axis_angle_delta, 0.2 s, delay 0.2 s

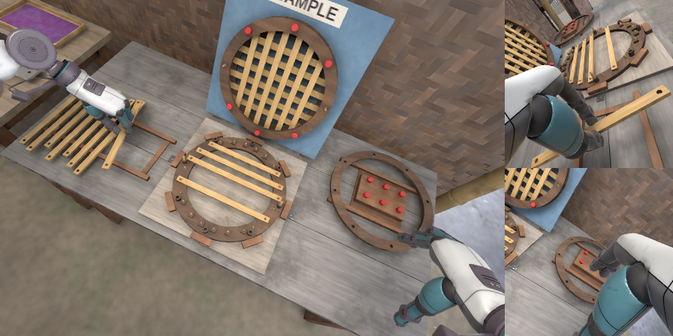R 554 -359 277, 0 0 -100, 100 0 0, 119, tips 21 -14 152, 30 130 154, 6 130 155. L 689 381 95, 3 -8 -100, -25 96 -8, 0, tips 29 -45 154, 31 -78 157, 7 -50 80. Base. Camera 386 -57 729, 48 7 -87, 37 -92 13

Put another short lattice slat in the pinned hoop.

right thumb: 0.0 0.0 0.0; index: 0.0 0.0 0.0
left position: -1.8 -6.8 0.7; rotation: -0.01 -0.01 1.00 18.5; thumb: 0.1 -0.6 -0.2; index: 0.0 0.6 -0.2; middle: 0.0 0.0 0.0
